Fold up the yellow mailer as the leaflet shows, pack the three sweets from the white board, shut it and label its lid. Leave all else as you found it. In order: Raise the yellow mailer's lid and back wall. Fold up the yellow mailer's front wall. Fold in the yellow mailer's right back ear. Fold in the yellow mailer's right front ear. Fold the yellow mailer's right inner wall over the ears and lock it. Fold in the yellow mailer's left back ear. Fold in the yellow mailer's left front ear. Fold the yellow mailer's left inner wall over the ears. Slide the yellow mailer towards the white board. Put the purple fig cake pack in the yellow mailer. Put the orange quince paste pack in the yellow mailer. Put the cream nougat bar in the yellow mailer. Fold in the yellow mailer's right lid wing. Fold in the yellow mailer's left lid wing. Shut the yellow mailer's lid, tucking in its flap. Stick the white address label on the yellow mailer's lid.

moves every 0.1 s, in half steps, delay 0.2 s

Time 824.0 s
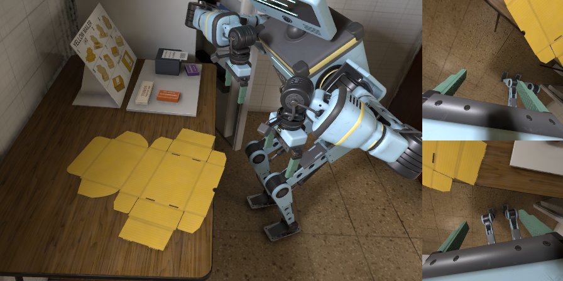C540 R532669520500600500465500594110e495625587 L557659425499600500465499594110e627629405

hold
B500501500
B500503499
B500506497
B500509495
B500512494
B500515493
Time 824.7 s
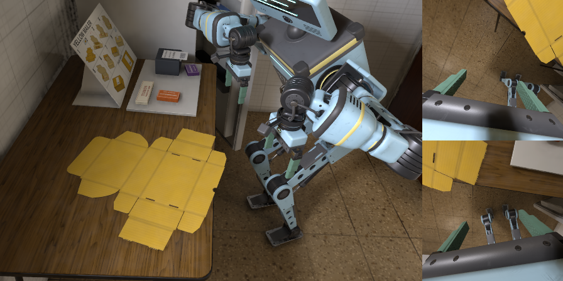C540 R533669519500600500465500594110e496625586 L557659424499600500465499594110e627629404

B500518491
B500521490
B500523489
B500525488
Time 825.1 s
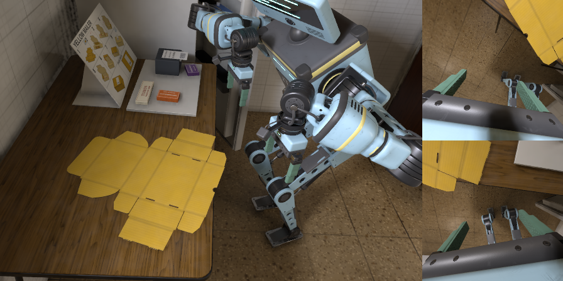C540 R534669515500600500467500594110e498625583 L556659420499600500467499594110e626629398

B500528486
B500530485
B500532485
B500534484
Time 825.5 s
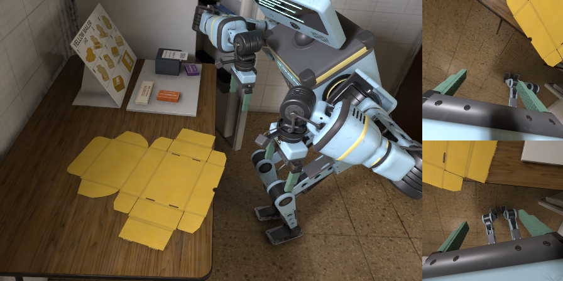C540 R536669508500600500471500596110e503625577 L555659412499600500471499596110e624629388

B500536483
B500537482
B500538482
B500538481
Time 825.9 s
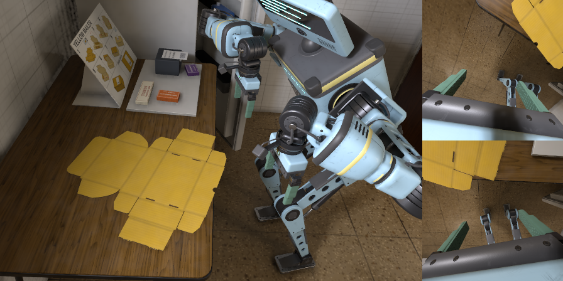C540 R539669498500600500475500597110e509625569 L553659402499600500475499597110e621629374

B500539481
B500540481
B500540481
B500540480
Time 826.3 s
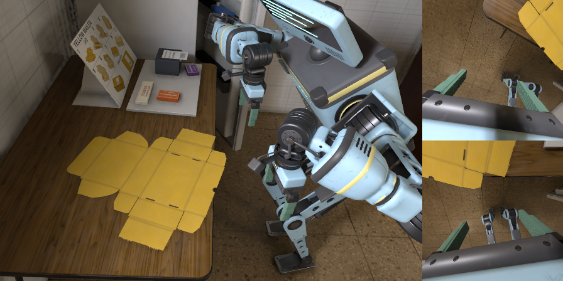C540 R542669487500600500481500598110e516625560 L550659390499600500481499598110e617629359

B500540480
B501540481
B501539482
B500538482
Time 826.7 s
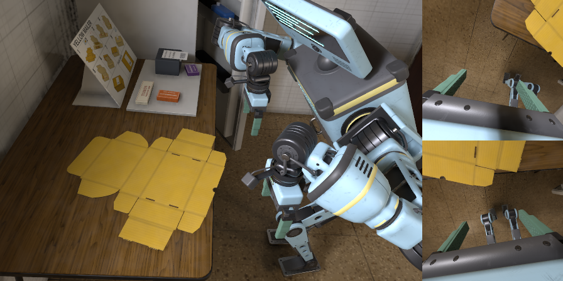C540 R544669475500600500486500599110e522625549 L547659378499600500487499599110e611629343

B500537482
B500535483
B500534483
B500532484
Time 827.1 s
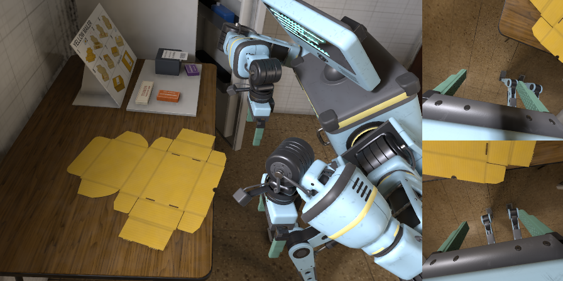C540 R545669464500600500492500600110e527625539 L542659366499600501492499600110e605629328

B500530485
B500528486
B500526488
B500524489
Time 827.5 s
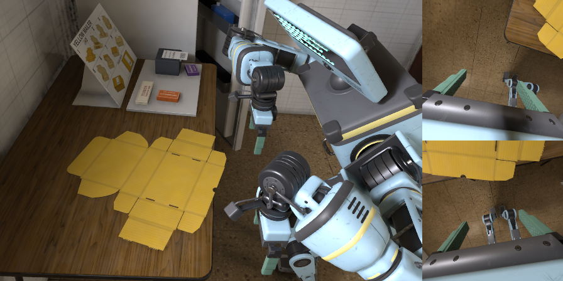C540 R545669454500600500497500600110e532625530 L538659357499600501497499600110e599629316

B500521490
B500518491
B500515493
B500512494
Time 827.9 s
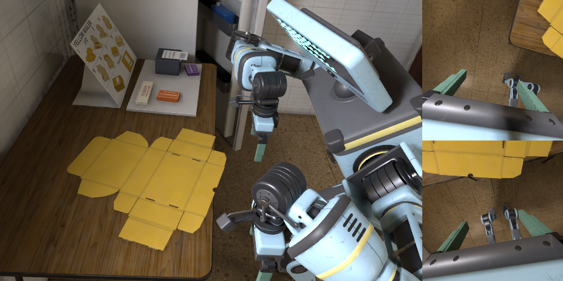C540 R545669447500600500500500600110e534625523 L535659350499600501500499600110e594629307

B500509495
B500507497
hold
hold
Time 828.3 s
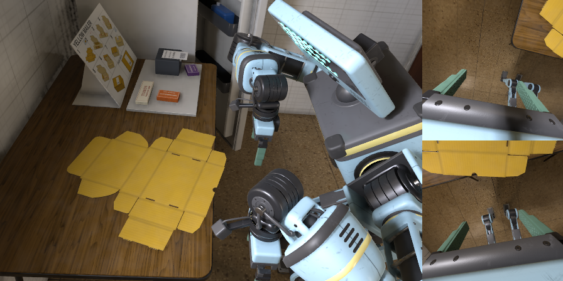C540 R545669443500600500502500600110e536625520 L533659346499600501502499600110e591629302

hold
hold
hold
hold
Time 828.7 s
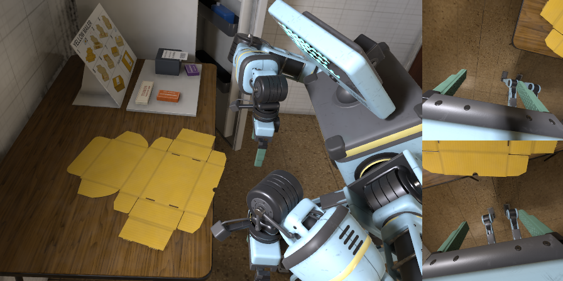C540 R545669443500600500502500600110e536625519 L533659346499600501502499600110e591629301

R467512526501504502460 L460518527501504504460
R435526554500508503460 L419534556501508507460e429490526
R418534567500508503460 L399544572499508508460e413488536
R420532566501508504460 L399544570500508510460e414488543
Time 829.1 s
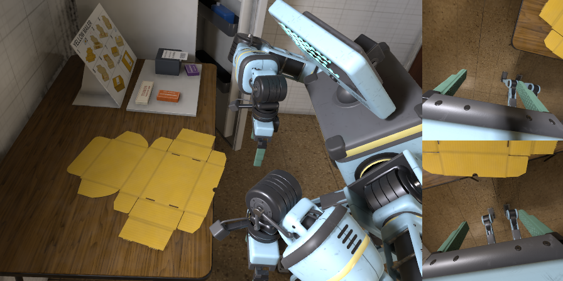C540 R543669444500600500503500600104e536625521 L530661347498600501503499600103e589628302

R421530565501510504460 L403542567502508512460e421490545
R421528565501510504460 L401542568503510510460e421490552
R421532565501508504460 L401542568500510510460e421498558
R421530565501508504468 L401540568500508510469e425506560
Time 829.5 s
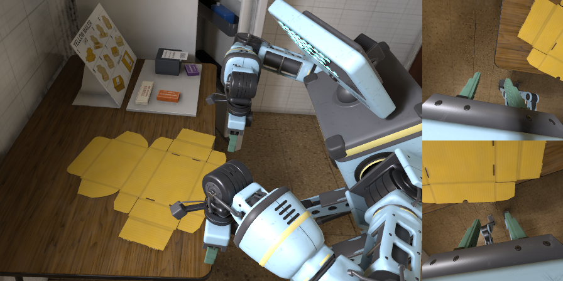C540 R526676458497600500510500600047e539631535 L509670362492600502509499600045e570626311

R421530565501508504500 L401542568502508512500e429510564
R421530565501510504500e508510519 L401542568502510512500e429512572
R423530564501510504500e510516523 L401542568502510512500e434518578
R421528565499508506500e507516515 L401540568502508512500e437520581
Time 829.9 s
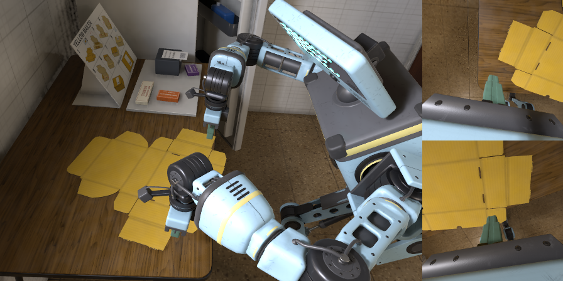C540 R509683473495600501516500599000e542635543 L488678377486599504516499599000e554626324

R423532564501508504500 L403540567502508512500e441522590
R421530565501508504500 L403542567500510510500
R422528562501508504500 L404540569502510512500
R429532559501508504500 L412540562500508510500
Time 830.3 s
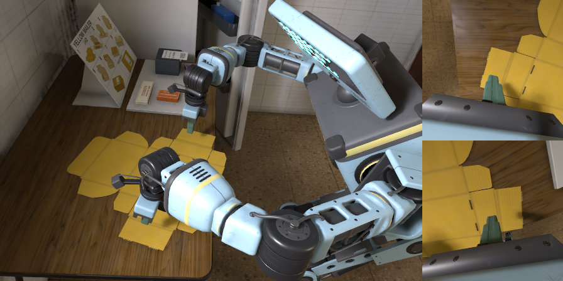C540 R492690486493600502523500597000e543638547 L468687391479598506522499597000e540630342

R453518537501506504500 L441524542501504507500
R483506514 L477508516501502504500
hold
L500498497
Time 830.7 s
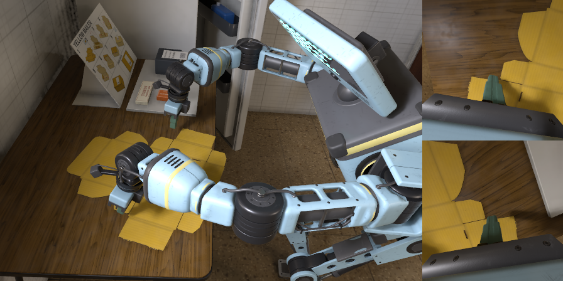C540 R478695498490599503528500596000e543641546 L450695404475596507528500596000e532637363

R500502500 L498502501
R499520498 L498520504
R502540496 L498538507
R503544495 L499540506
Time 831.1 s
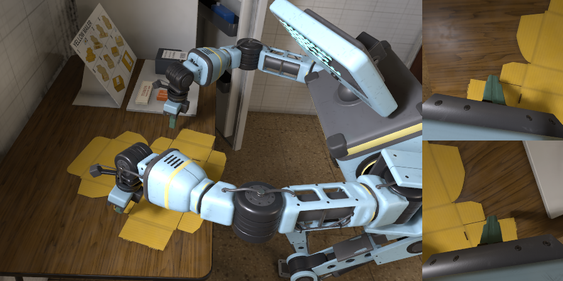C540 R478695498490599503528500596000e543641546 L450695404473596508528500596000e532637363

R502534496 L498530504
R502524499 L500522500
R502520499 L501520502
R500512500 L500512500
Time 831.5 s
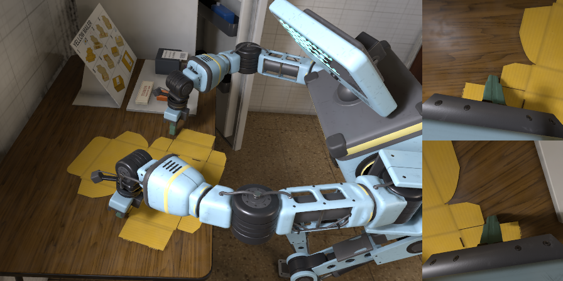C540 R478703498490599503528500596000e543645546 L450702405473596508528500596000e532641364

L500504500
hold
hold
L500504500
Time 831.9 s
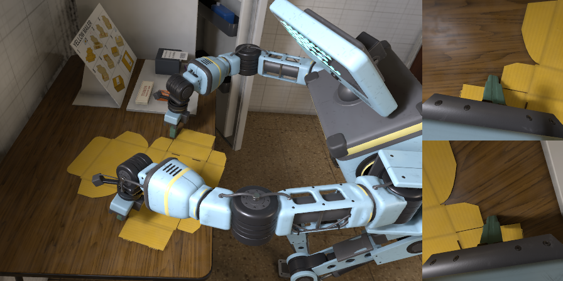C540 R478705497490599503528500596000e543646545 L450705405473596508528500596000e532643365

L500506500
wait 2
R509502498 L509504495
R515500496 L519502492499498498500
R516500495500496500500 L528502490499496498500
R513500494500494500500 L534502491499494496500
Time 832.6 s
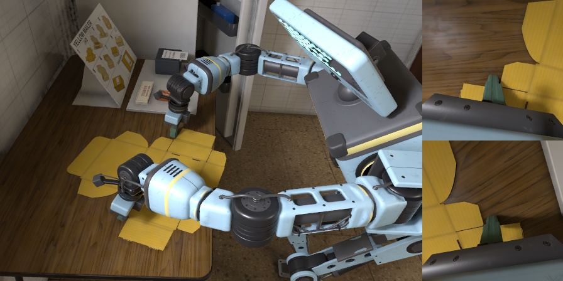C540 R479705497489599503528500596000e543646546 L451705405473596508528500596000e532643364

R513502494500490500500 L546502487499490493500e512488460
R518502494500486500500 L559502484498486491500e514482456
R522502493500486500500 L566502481498486491500e519484449
R521502491501486502500 L568502482499486493500e518486452
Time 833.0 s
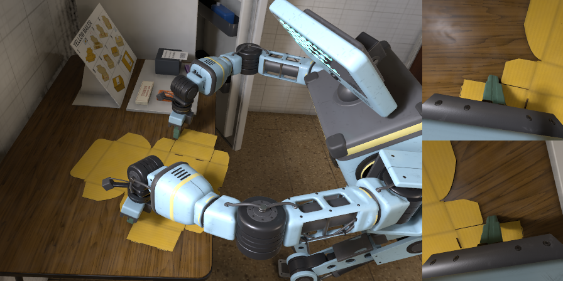C540 R482705496489599502523500597000e544646548 L459705402475597506522500598000e534641356

R521502491501486502500 L568504482499486493500
R523502490500486500500 L566504483498486491500
R521502488500486500500 L567504485498486491500
R520502489498486501500 L566504486499486493500
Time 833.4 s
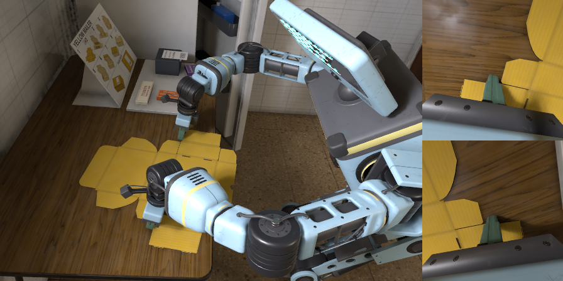C540 R486705494487599502512500599000e546646550 L474705398480598503512500599000e538638346

R515502490500488500500 L554504488499488493500
R512502493500492500500 L538504490499492493500
L519504495
R500498497 L504498499
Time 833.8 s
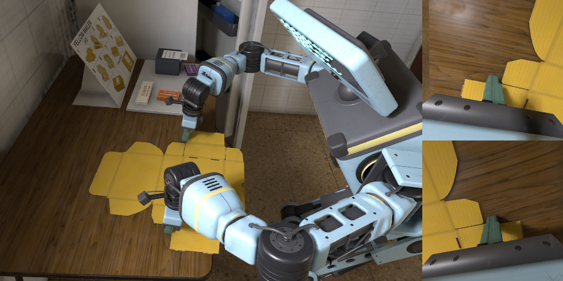C540 R490705493486599501503500600000e547646552 L486705396485599500502500600000e542637338

R489472499e493478495 L490474500
R479446499 L478448502e496474508
R483456501 L484456502e498476507
L492480503e498486507
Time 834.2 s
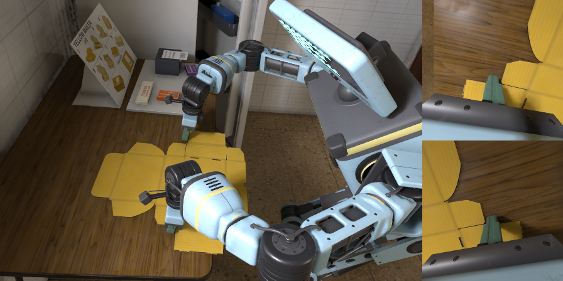C540 R489702492486599500502500600000e547645552 L486702395486599500502500600000e543637337

R498500501
hold
hold
hold
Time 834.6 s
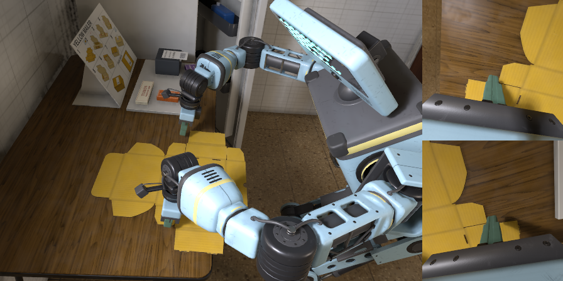C540 R487698492486599500502500600000e546641551 L484697395486599500502500600000e542633338

R541500468500500500540 L490498497519478492500
R581502435500500497540 L482496496539454482500
R602502419500500497540 L478498495547444478500
R600502420499500496540 L478498497547446478500
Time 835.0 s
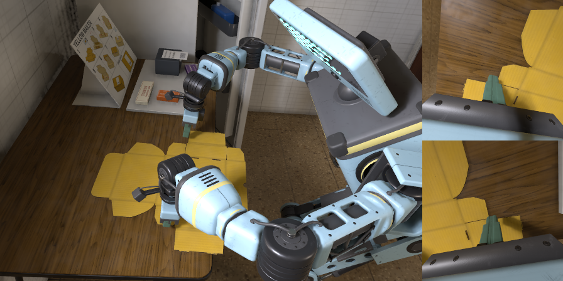C540 R493698488486599500502500600006e546642551 L483697395490599508491491599000e542634338

R602502419499500496540 L478498497547446478500
R600502420499500496540e476500457 L479498499547446478500e517526479
R600502420500500497540 L480498501547446478500e515526478
R597504423500502497539 L480498503545446477500e515528480
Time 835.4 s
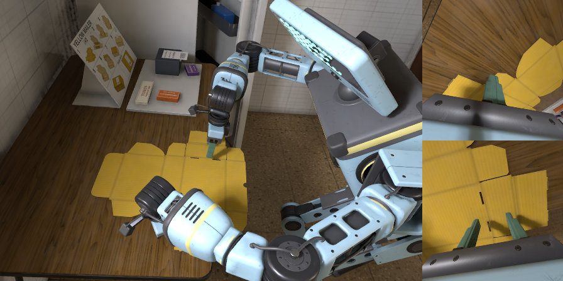C540 R515698471488599500502500600064e543643546 L478696395497592539449465579000e545641334

R587512429499502496500 L477500506544450468500
R570522437499500496500 L476502511540458458500
R548538451 L476508519541462449500
R525548470 L476508521541464445500
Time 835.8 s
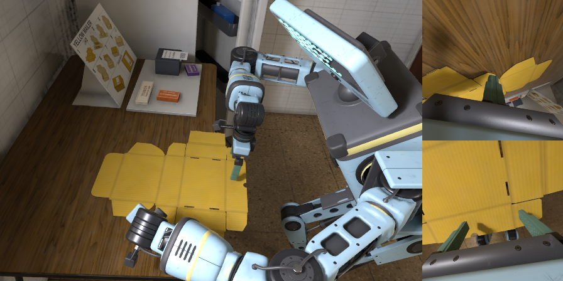C540 R534700455490600500503500600110e538644534 L473696395496576565417460540000e547647331

R504554486 L476508524541466445500
R492556496 L478508530541470449500
R490536500 L488506556542482466500e493560552
R496514501 L498502581544494488500e500570551
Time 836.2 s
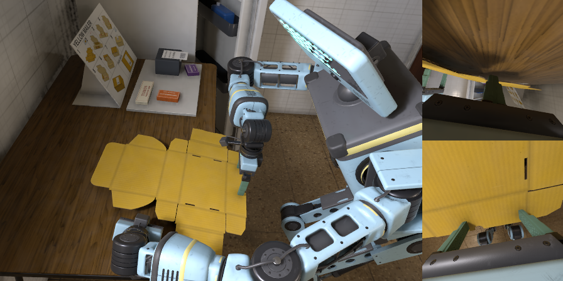C540 R539710449491600500503500600110e536651526 L468697400503553585401491509000e542656340

L503492594547498498500e502568554
R500496500 L504484589543500499500e502558557
R502472499501500507500 L502488554527500499500
R502448496501500514500e493462491 L501496520
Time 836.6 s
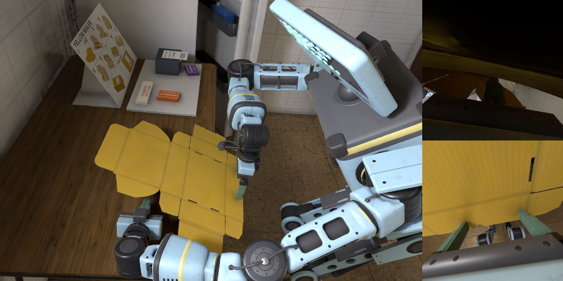C540 R538713449491600500503500600110e537653526 L467696416502522598400500502000e541669352

R488438492501500524500e490450485
R470444488500500533500
R443460479501500537500
R418474468501500540500
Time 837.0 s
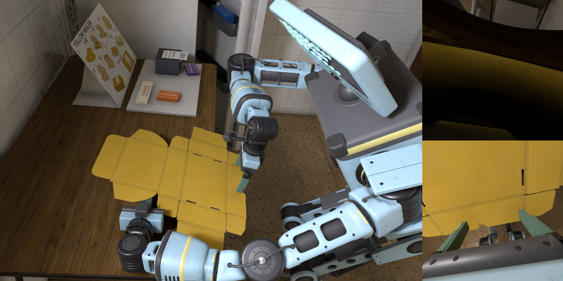C540 R536703448478598500503500600110e536647525 L467695421502514599400500502000e541673357

R401482459502500542500e492476455
R395482458502500544500e494476454
R412488463501500543500
R434500471500500536500
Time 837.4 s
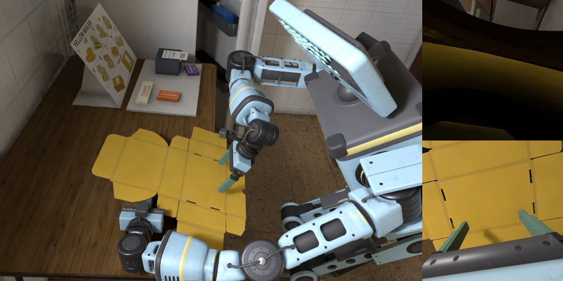C540 R518697441450587502503500600110e534641517 L467695421502514599400500502000e541674357

R460522478500500533500
R479538483502500532500
R493540491500500523500
R498534497500500513500e502518486
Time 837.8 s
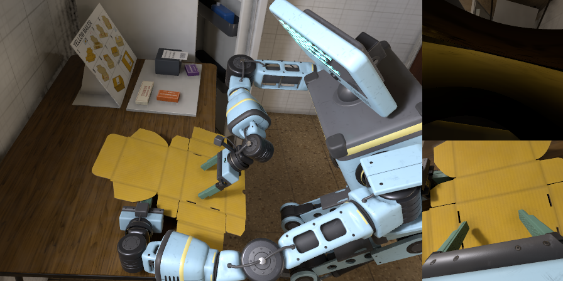C540 R506699435429571502503500600110e533641509 L467695421502514599400500502000e541673357

R500530500e501510492
L497498500
hold
hold
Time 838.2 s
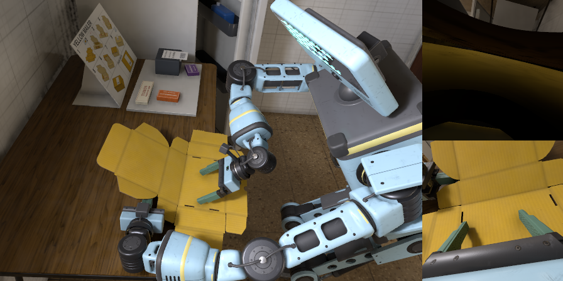C540 R505702434422563503503500600110e534644505 L468695421502514599400500502000e541673357

L500492500
L505470503503504500500
L515446506504506499500
L532440505502504499500
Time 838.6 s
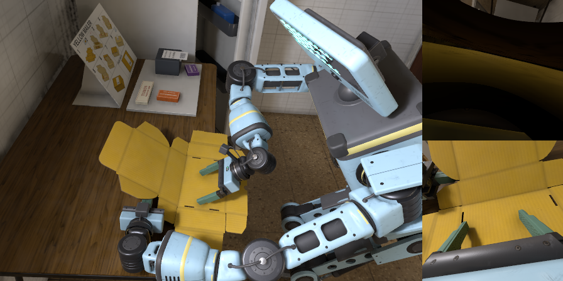C540 R505703434422562503503500600110e534644505 L468694421503514599400500503000e541673357

L551452500497502500500
L564464497496500501500
L572474497493500501500e546498420
L576488496492500499500
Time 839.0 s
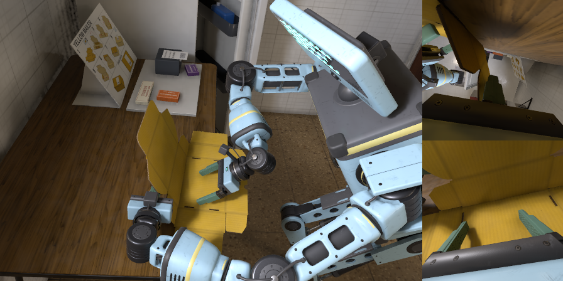C540 R505703434422563503503500600110e534644505 L476683421505514599400500505000e545673347

L579500496492502499500
L576514496494502499500
L569522497
L543518499
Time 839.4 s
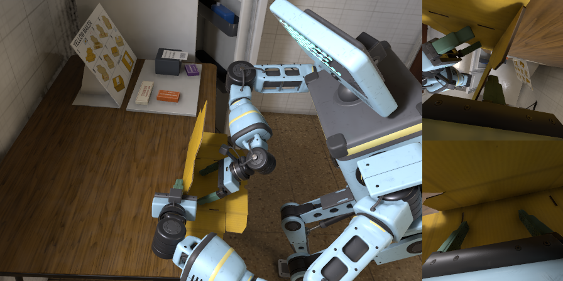C540 R505703434422563503503500600110e534644505 L492681421505520598400500505000e555673331

L508504501498500501500
L464486503497502500500
L427476504496502501500
L408486504496500501500e438476557
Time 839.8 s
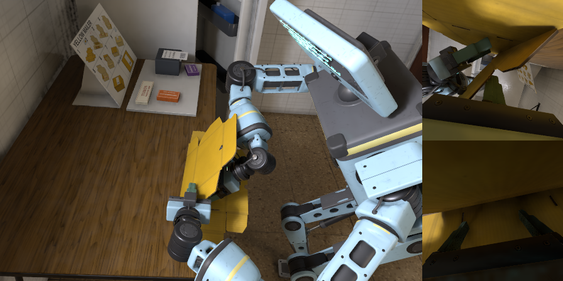C540 R505703434422563503503500600110e534644505 L499683420504521598400500505000e562674325

L408504499493498501500
L420518492492498503500
L438522480493498508500
L462510456494500518500
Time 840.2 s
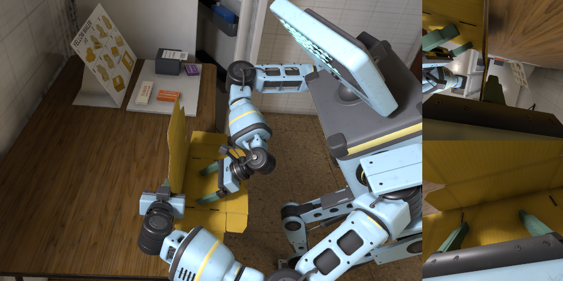C540 R505703434422563503503500600110e534644505 L480681420504525597400499505000e550670336

R502514503499500493500 L485494430493504526500
R499496511498502478500 L497484406492506535500
R496478521499506463500 L505480399493508539500
R493476536497504454500 L521484417495506539500e540488441
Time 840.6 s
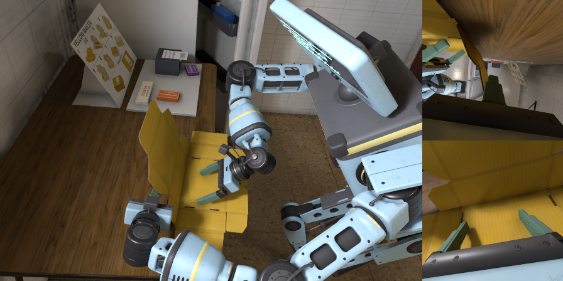C540 R505703434424564503503500600110e534644505 L474682409502531595401485507000e547668340

R497488548497502451500 L541492439498504540500
R499498554497500454500 L567500462502500542500
R500502551498500456500e508494555 L586502473505498545500
R499508544497500461500 L600504475507496548500
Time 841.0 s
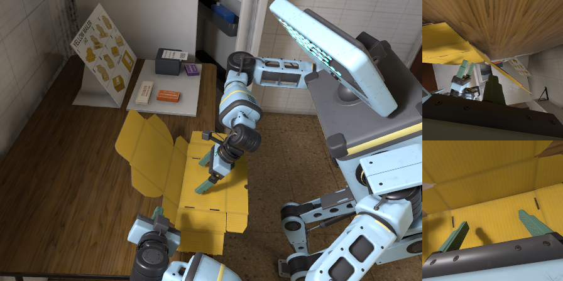C540 R504700443449586503506500600110e534641516 L480679393495533594411456511000e555666327

R498514532498500468500 L610502474508496552500e630488420
R499520521497500477500 L607504477507496551500e622466432
R502522512499500486500 L592506481505498545500
R501522507501500492500 L580510485505500542500
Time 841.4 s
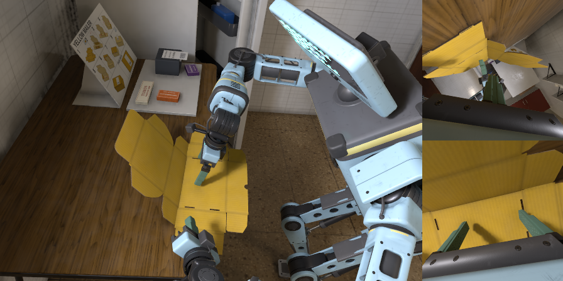C540 R504702451473596501506500600110e536641525 L502680388481525595432427506000e580667309

R500520503501500494500 L571516490506500536500
L557524495504502525500
L548530500502504516500e535500495
L544534501503504513500e536518500
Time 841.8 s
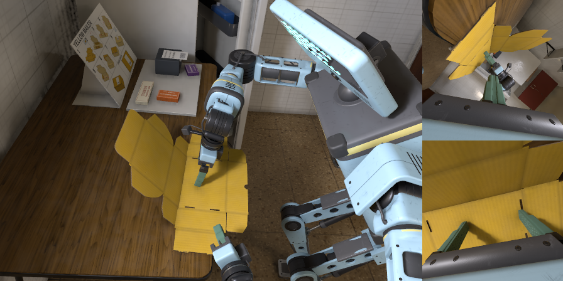C540 R504704452479598501506500600110e536644526 L519683385474515595455411502000e599659301

L540532502502504512500e532524502
L521518501501502507500e517514502
Le506504501
hold
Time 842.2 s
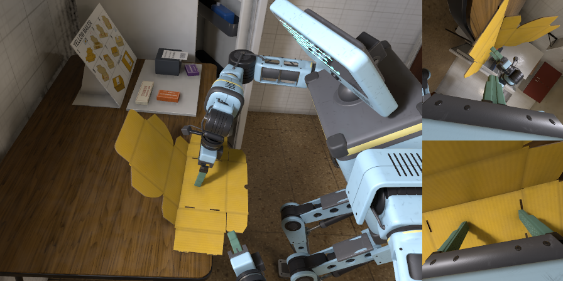C540 R504704452479598501506500600110e536644526 L527689386476512596464407502000e607661300

L500502500
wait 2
R498514501 L524528504502502512524e525534509
L549556510503504520500e557572521
L558566512503504523500e570590534
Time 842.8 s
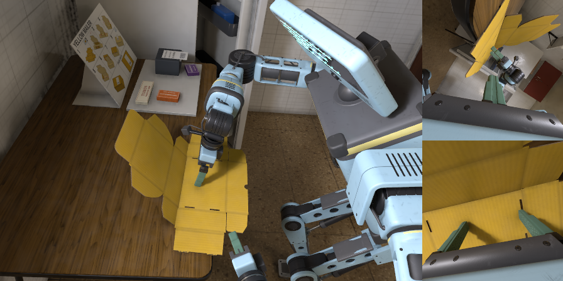C540 R504704452479598501506500600110e536644526 L528689386476511596464407502000e608661300

L550558514503502523500e564584542
L533550522502504519500e544576542
L516540530502504512500e521566542
L505522535499504506500e506550533
